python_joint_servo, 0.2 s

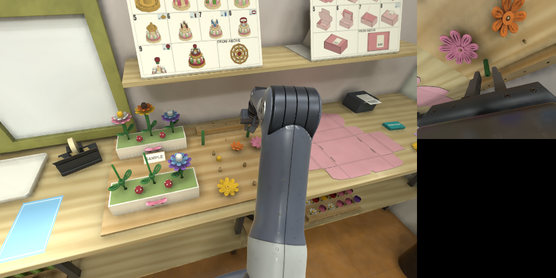R joints 21 47 62 3 48 -8, 661 -222 81, 38 -10 -92, 25 97 0, 27. Torso joints 360. Base. Head -14 41. Camera 23 132 634, 73 -18 -66, -24 -97 0
arm.servo_j([0.370, 0.819, 1.088, 0.060, 0.831, -0.145])
arm.gripper.move(0.027)
torso.move(0.360)
base.move(0.000, 0.000, 0.000)
head.move(-0.247, 0.719)

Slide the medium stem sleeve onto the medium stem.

arm.servo_j([0.367, 0.875, 1.063, 0.060, 0.798, -0.144])
